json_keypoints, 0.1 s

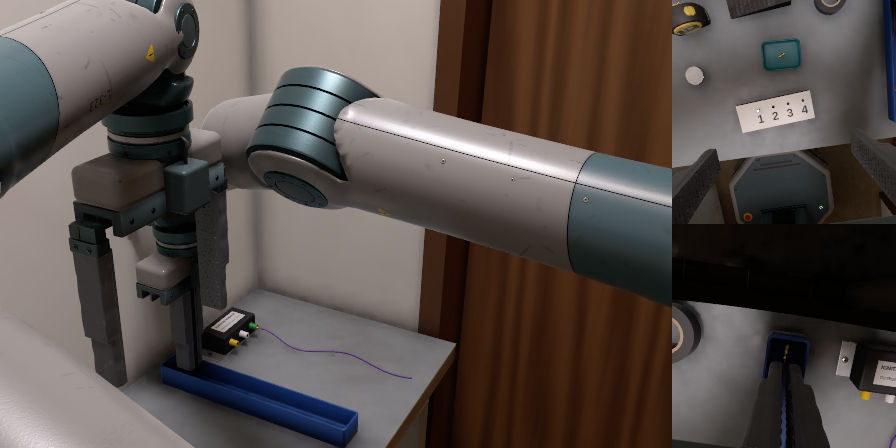R 777 -346 864, 1 0 -100, 0 -100 0, 5. L 595 -100 1096, 0 0 -100, 0 -100 0, 128. Camera 206 338 1450, 42 -81 -40, -89 -46 1
{"right": {"points": [776.1, -346.0, 983.8, 776.8, -333.2, 863.8, 776.8, -358.3, 863.8]}, "left": {"points": [595.1, -100.4, 1216.3, 594.9, -174.2, 1096.1, 594.8, -26.2, 1096.4]}}

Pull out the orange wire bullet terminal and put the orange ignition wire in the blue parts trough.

{"right": {"points": [766.0, -346.4, 1038.6, 766.3, -322.4, 918.7, 766.3, -369.8, 918.6]}, "left": {"points": [594.7, -100.3, 1216.6, 594.6, -174.2, 1096.5, 594.6, -26.2, 1096.7]}}
